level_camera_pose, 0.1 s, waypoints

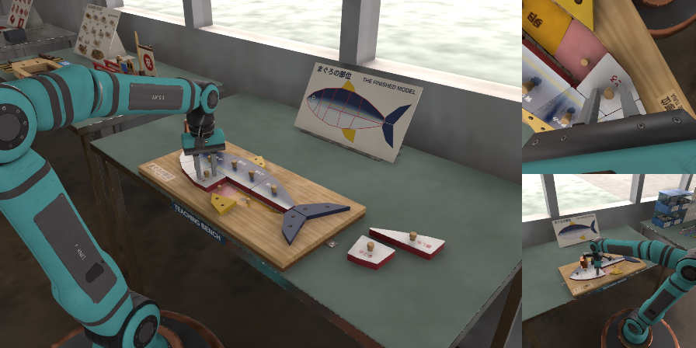R -171 609 1086, 0 100 0, -96 0 -27, 32. Base. Camera 663, -1 49 87, 100 3 0
R457652522500600500404500473032 B500500500

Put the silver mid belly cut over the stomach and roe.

R459647520500600500404500472032
